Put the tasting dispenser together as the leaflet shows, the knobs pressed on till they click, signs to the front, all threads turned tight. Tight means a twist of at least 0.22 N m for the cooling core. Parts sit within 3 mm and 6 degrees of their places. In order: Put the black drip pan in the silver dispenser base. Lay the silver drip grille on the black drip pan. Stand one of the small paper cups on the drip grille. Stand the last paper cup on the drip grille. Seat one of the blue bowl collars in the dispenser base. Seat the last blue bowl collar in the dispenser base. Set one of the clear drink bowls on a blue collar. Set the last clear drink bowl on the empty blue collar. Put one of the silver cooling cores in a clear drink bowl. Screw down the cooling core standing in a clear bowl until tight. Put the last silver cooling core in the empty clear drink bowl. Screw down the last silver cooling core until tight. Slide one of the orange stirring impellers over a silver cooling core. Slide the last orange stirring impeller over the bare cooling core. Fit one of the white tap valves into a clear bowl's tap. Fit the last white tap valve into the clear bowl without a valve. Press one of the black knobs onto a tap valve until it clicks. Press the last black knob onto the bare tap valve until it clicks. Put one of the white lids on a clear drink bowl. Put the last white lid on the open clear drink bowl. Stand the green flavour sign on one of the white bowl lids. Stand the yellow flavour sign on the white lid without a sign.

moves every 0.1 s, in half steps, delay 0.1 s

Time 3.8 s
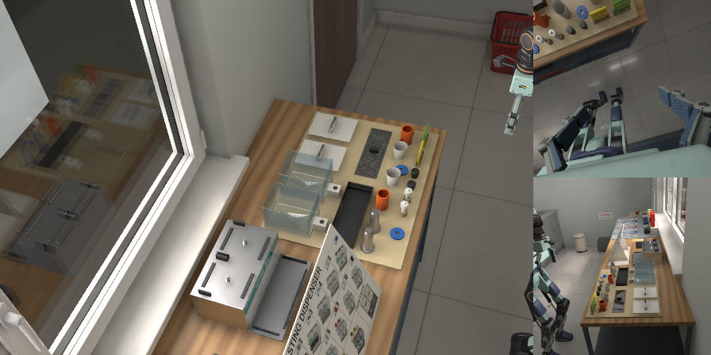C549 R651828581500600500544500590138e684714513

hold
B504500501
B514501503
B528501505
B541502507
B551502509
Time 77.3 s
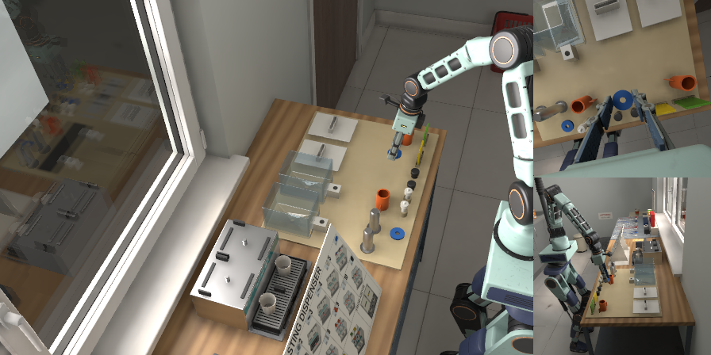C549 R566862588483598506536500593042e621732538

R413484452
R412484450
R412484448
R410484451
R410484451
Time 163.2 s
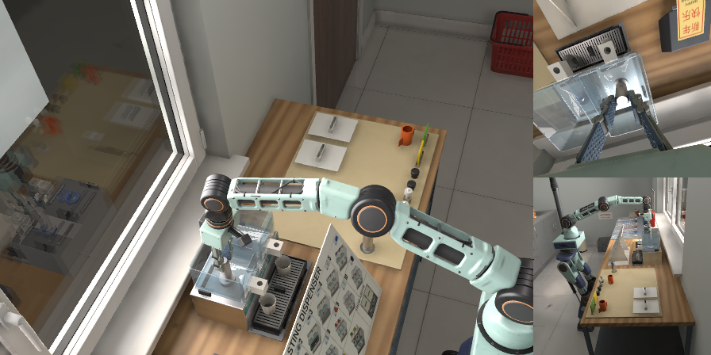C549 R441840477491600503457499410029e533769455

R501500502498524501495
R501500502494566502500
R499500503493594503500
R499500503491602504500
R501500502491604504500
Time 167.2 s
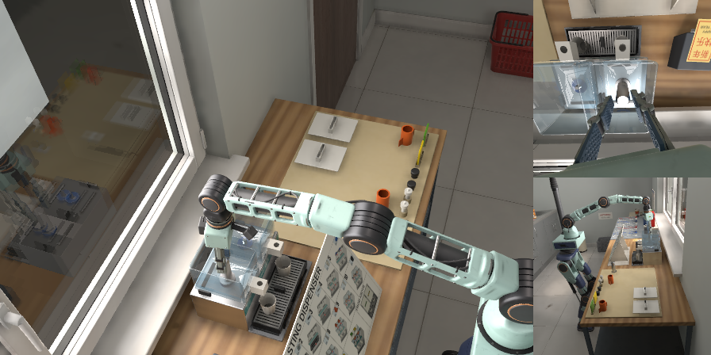C549 R441840477491600503488502401040e529768443

R500500500507420497500
R499500498507402497500
R500500500507400497500
R501500502507402497500
R500500500509402496500
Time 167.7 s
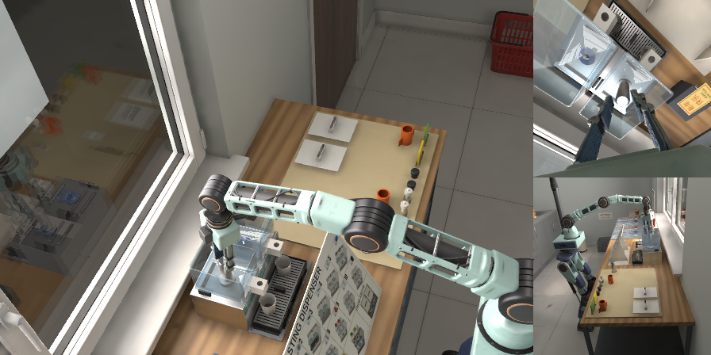C549 R441840477491600503561508422040e530768444

R500500500509400496500
R500500500507400497500
R501500502507402497500
R500500500509400496500
R499500498509400496500
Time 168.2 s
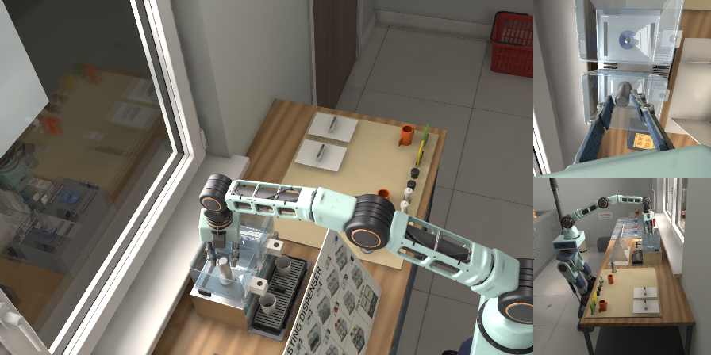C549 R441840478491600503600509505040e530768447

R500500500507400497500
R501500502507402497500
R500500500509400496500
R499500498509400496500
R500500500509400496500
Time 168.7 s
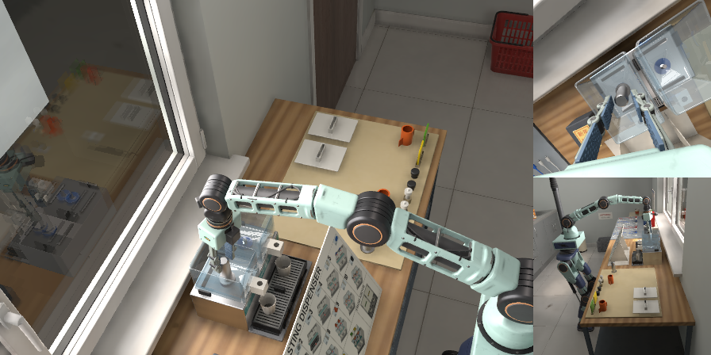C549 R441840477491600503553502585040e531768448

R501500502507402497500
R500500500507402497500
R499500498509400496500
R501500497509400496500
R500500500509400496500
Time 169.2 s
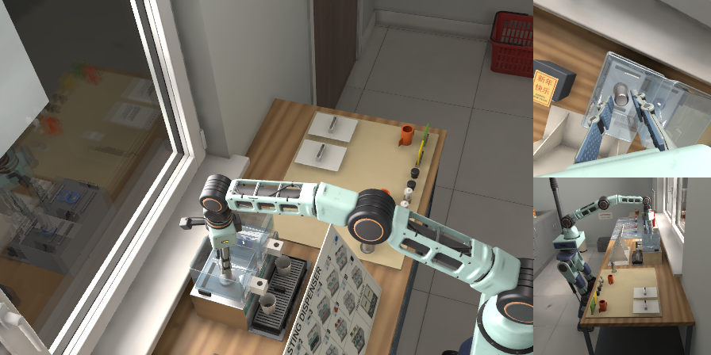C549 R441840477491600503462494592040e531768450

R501500502507402497500
R500500500507402497500
R500500500509402496500
R500502500509402496500
R500502500507406497500
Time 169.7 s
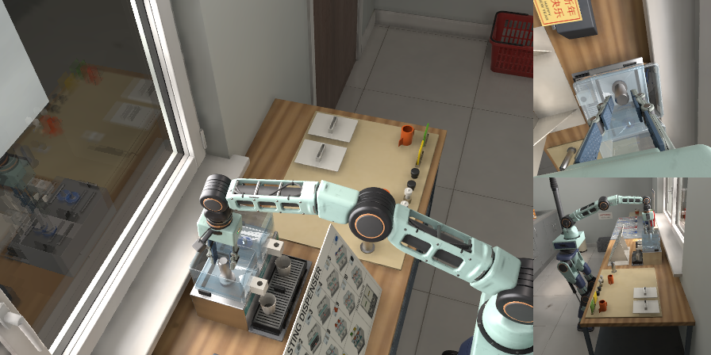C549 R441840477491600503403491523040e532769452

R500500500504442499500
R500498500502482499500
hold
R499500498500500500500
R500500500500500500460
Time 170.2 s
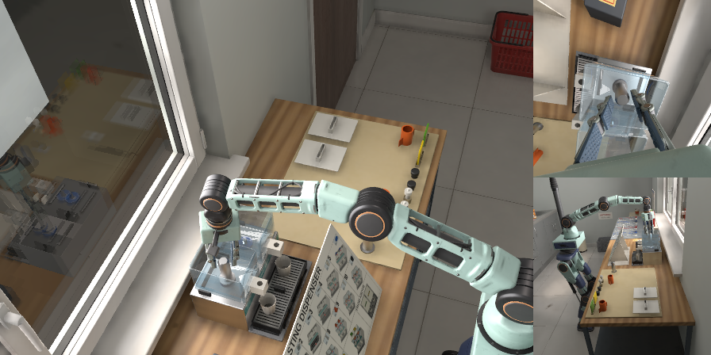C549 R441840477492600503401492488040e532769453

hold
hold
R500500500
hold
hold
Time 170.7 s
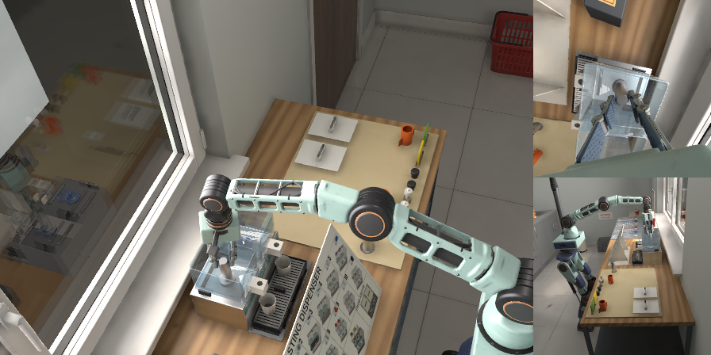C549 R441840477491600503401492488029e532769453

R500500500500506500500
R500500500496538501500
R500500500493572503500
R500500500493586503500
R500500500493588503500
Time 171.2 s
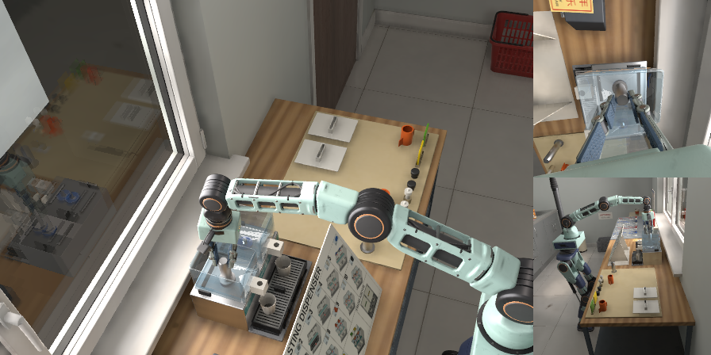C549 R441840477492600503403491525029e532769452

R500500500493588505500
R500500500493590505500
R498500501493590503500
R498500501493588503500
R498500501493590503500
